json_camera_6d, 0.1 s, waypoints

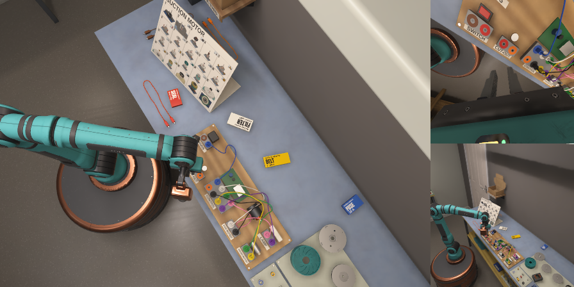R -102 106 1137, -1 37 93, 99 14 -5, 23. Base. Camera 1268, -1 -23 -97
{"arm": {"position": [-0.102, 0.106, 1.137], "rotation": [0.151, -0.917, 0.369, 0.988, 0.144, -0.046], "gripper": 0.023}, "base": [0.000, 0.000, 0.000]}

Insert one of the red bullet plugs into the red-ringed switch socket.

{"arm": {"position": [-0.138, 0.035, 1.159], "rotation": [-0.073, -0.819, 0.569, 0.997, -0.081, 0.012], "gripper": 0.023}, "base": [0.001, 0.001, 0.000]}
